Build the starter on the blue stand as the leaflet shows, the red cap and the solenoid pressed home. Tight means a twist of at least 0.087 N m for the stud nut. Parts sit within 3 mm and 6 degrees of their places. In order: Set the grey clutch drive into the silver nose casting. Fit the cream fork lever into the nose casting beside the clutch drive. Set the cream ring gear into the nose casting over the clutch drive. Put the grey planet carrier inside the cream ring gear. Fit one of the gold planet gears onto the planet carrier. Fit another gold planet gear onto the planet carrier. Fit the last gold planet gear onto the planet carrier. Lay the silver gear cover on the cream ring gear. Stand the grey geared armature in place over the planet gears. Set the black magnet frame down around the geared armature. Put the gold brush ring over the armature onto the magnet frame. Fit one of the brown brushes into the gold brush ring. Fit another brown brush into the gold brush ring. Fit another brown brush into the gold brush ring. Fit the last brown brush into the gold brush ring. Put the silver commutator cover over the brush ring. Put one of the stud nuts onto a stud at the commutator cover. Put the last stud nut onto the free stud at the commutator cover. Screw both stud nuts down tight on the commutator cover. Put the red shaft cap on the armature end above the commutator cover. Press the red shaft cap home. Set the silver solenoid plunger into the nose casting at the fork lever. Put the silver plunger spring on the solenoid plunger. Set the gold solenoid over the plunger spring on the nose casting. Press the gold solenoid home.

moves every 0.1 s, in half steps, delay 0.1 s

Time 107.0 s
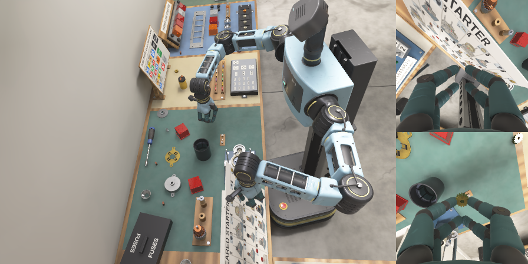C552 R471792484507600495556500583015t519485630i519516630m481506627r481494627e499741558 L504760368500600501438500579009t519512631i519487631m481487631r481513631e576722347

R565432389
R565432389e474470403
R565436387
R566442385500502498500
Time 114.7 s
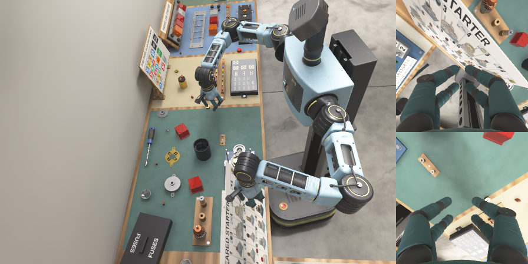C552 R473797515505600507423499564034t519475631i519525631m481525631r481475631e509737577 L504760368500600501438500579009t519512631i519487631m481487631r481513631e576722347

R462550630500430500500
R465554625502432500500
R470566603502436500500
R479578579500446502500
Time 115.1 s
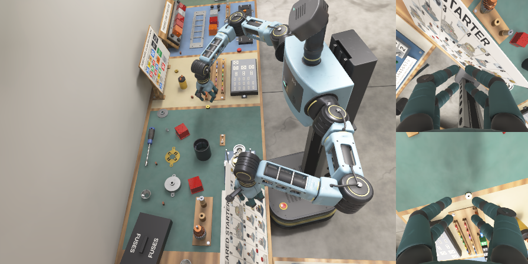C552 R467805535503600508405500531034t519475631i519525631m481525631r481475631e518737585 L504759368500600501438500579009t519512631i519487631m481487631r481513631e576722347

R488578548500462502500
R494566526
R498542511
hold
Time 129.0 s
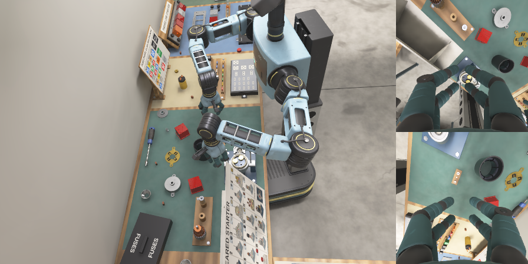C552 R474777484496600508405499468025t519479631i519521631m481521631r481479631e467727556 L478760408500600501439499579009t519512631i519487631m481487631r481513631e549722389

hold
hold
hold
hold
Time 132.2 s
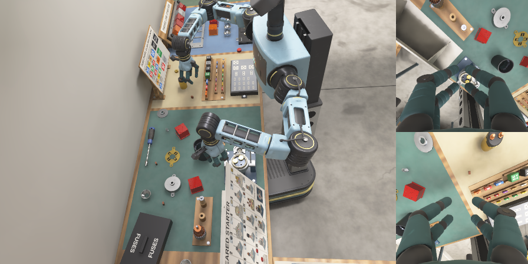C552 R448782550504600498555500583034t519475631i519525631m481525631r481475631e482732619 L477760409500600501439500579009t519512631i519487631m481487631r481513631e549722389

R471506581500586500500
R471506581502586500500
R471506581502588500500
R471506581502588501500
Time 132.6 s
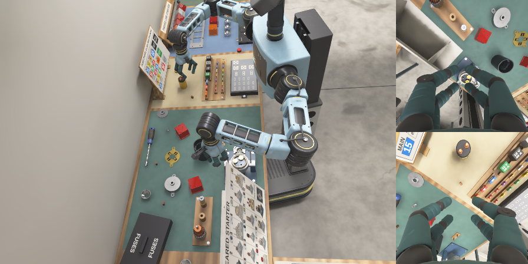C552 R443783563502600496587500549034t519475631i519525631m481525631r481475631e489731625 L477759409500600501439500579009t519512631i519487631m481487631r481513631e549722389

R471506581502588501500e528490522
R471504581502586501500
R470504581502586500500
R471504581502588500500
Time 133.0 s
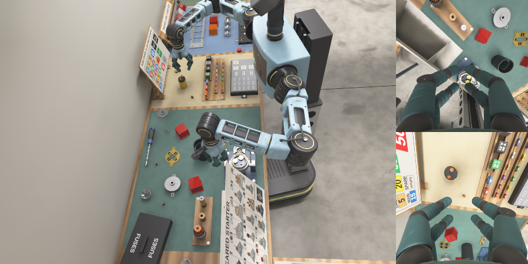C552 R438784575500600497600500502034t519475631i519525631m481525631r481475631e494730629 L477759410500600501439500579009t519512631i519487631m481487631r481513631e549722389

R471506581502588500500
R471506581502588500500
R471506581502586500500
R470504581502586500500
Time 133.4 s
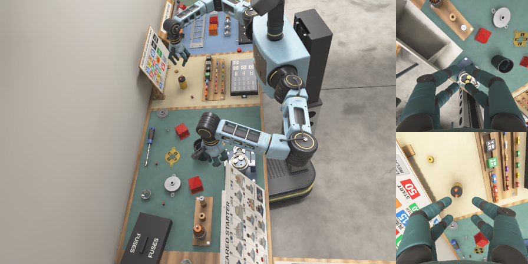C552 R433785588500600497590499456034t519475631i519525631m481525631r481475631e497730632 L477759410500600501439500579009t519512631i519487631m481487631r481513631e549722389

R469504579502586500500
R471504579502588500500
R471506579502588500500
R471506581502588500500
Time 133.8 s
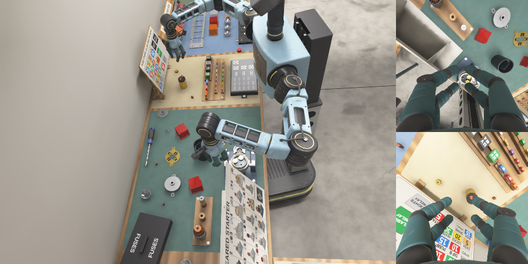C552 R428786601500600498559499419034t519475631i519525631m481525631r481475631e498730633 L477759410500600501439500579009t519512631i519487631m481487631r481513631e549722389

R471510581502588500500
R473516576502586500500
R475532567502586500500
R480552554502582500500
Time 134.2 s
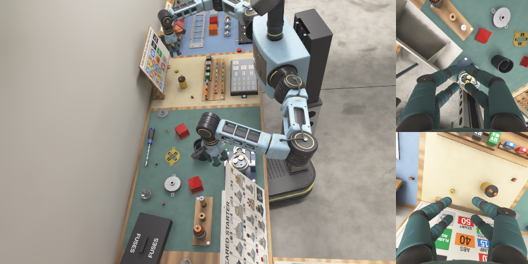C552 R423788613500600499515499401034t519475631i519525631m481525631r481475631e498731632 L477759410500600501439500579009t519512631i519487631m481487631r481513631e549722389

R486584538502562500500e485518487
R495614522e482524486
R498628511
R501628504500504502500
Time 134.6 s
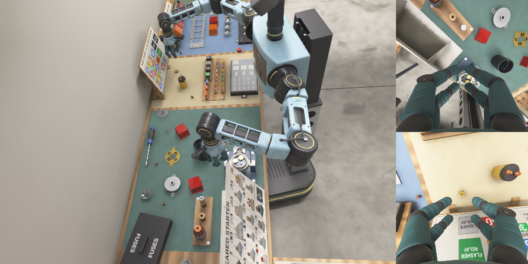C552 R420799620501600500477500403034t519475631i519525631m481525631r481475631e495733630 L477759410500600501439500579009t519512631i519487631m481487631r481513631e549722389

R502608501
R504584499
R504552499
hold
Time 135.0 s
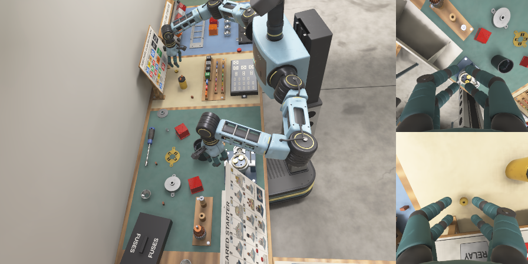C552 R420817621501600500475500403034t519475631i519525631m481525631r481475631e493739627 L477759410500600501439500579009t519512631i519487631m481487631r481513631e549722389

hold
hold
hold
hold
hold
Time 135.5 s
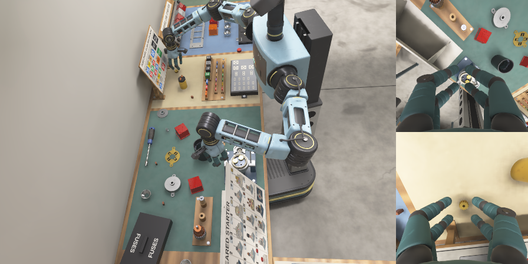C552 R420821621500600500476500403034t519475631i519525631m481525631r481475631e492740627 L477759410500600501439500579009t519512631i519487631m481487631r481513631e549722389

R501498498
hold
hold
R501498498
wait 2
R507510496
R513524493
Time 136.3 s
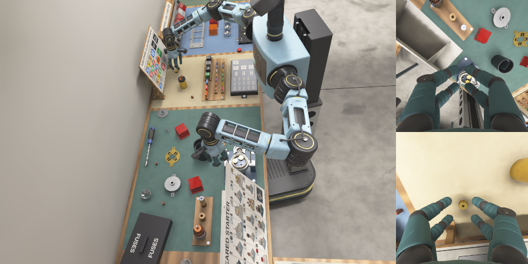C552 R420821621500600500476500403034t519475631i519525631m481525631r481475631e492740627 L477759410500600501439500579009t519512631i519487631m481487631r481513631e549722389

R513540493
R511548493
R505544497
R503536497
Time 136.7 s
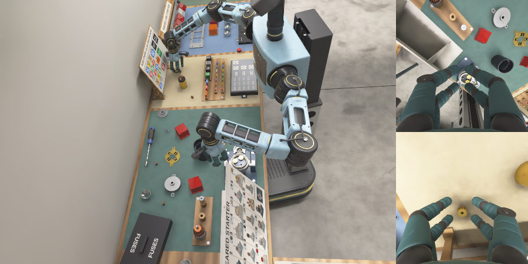C552 R421827620500600500476500403034t519475631i519525631m481525631r481475631e492741626 L477759410500600501439500579009t519512631i519487631m481487631r481513631e549722389

R502520500
hold
hold
hold
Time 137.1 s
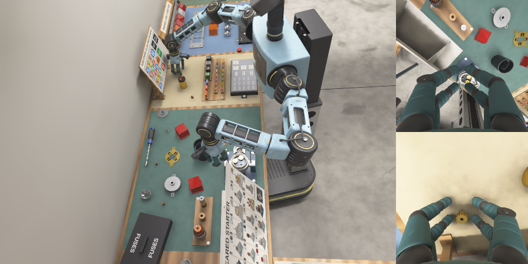C552 R422830619500600500476500403034t519475631i519525631m481525631r481475631e491743625 L477759410500600501439500579009t519512631i519487631m481487631r481513631e549722389

Rm500492500r500508500
Rm500479495r500521495
Rm500476491r500524491
Rm500476490r500524490
Rm500477489r500523489
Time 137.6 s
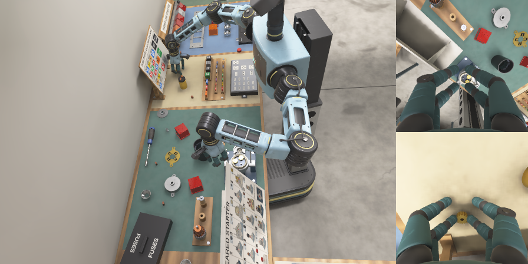C552 R422830619500600500476500403034t519475631i519525631m481516630r481484630e491743625 L477759410500600501439500579009t519512631i519487631m481487631r481513631e549722389

Rm500477489r500523489
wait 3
R502496500
R502492500
R502478500
R502460500
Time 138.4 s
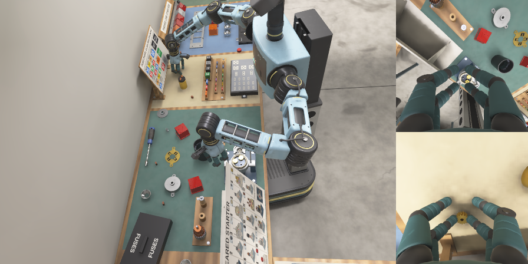C552 R422830619500600500476500403034t519475631i519525631m481515630r481484630e491743625 L477759410500600501439500579009t519512631i519487631m481487631r481513631e549722389

R502430500
R502402501
R502376500500498500500
R504360499500496500500
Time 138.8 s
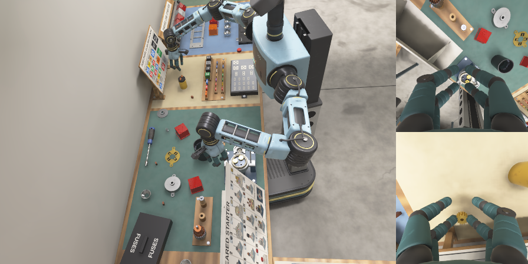C552 R421819619500600500476500403034t519475631i519525631m481515630r481484630e493740628 L477759410500600501439500579009t519512631i519487631m481487631r481513631e549722389

R510354489500482500500
R516358474500468498500
R534386441500450498500
R551420408501440498500
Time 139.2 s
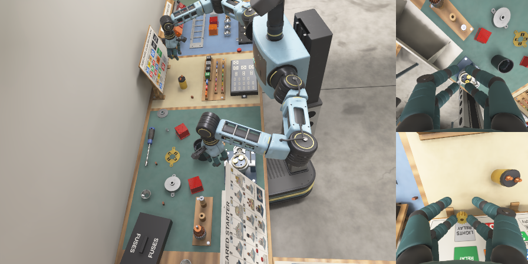C552 R423795616499600500489500401034t519475631i519525631m481515630r481484630e498732632 L477759410500600501439500579009t519512631i519487631m481487631r481513631e549722389

R566450384501434498500
R573468372500432498500
R576476367500430498500e498488500
R576480365498430499500e490494494
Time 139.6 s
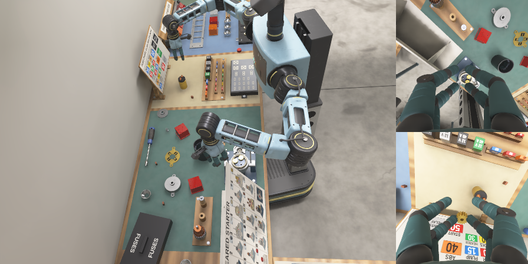C552 R432788600500600501520501402034t519475631i519525631m481515630r481484630e501731634 L477759410500600501439500579009t519512631i519487631m481487631r481513631e549722389

R576482365500430498500e479496488
R575482363498432499500
R575482363500430498500
R576482365500430498500
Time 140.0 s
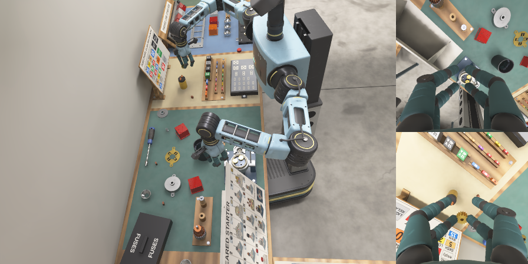C552 R443785579499600501555501416034t519475631i519525631m481515630r481484630e499730633 L477760410500600501439500579009t519512631i519487631m481487631r481513631e549722389

R575482363500430498500
R573482362498430499500
R568482359498432499500
R564482360498430499500
